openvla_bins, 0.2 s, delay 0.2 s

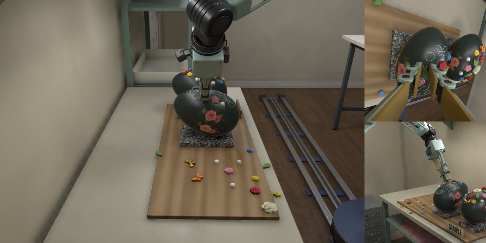R 73 -98 1062, 3 46 89, -1 -89 46, 18. Base. Camera 1446, -1 -90 -43

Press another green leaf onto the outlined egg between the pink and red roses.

129 124 130 116 121 121 17 128 128 128
